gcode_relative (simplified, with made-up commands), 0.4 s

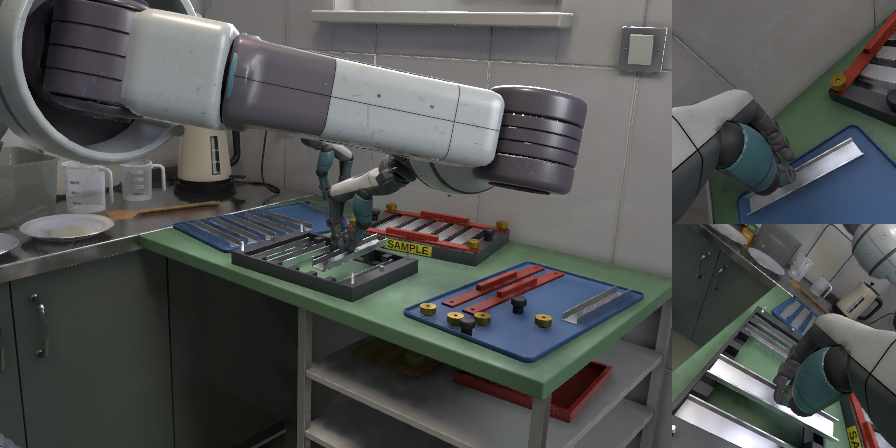R 649 -28 67, 2 15 -99, -10 98 15, 0, tips 21 49 153, 29 66 154, 6 67 154. L 947 311 60, -6 1 -100, -99 16 6, 7, tips 21 -44 153, 30 -71 155, 6 -72 155. Base. Camera -315 -945 477, 69 67 -27, 71 -71 2

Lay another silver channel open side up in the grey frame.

T1 G91 G1 X0.2 Y-0.3 Z-6.8 A2.3 B0.5 C0.0 S0.0
T2 G91 G1 X-0.2 Y-0.6 Z0.1
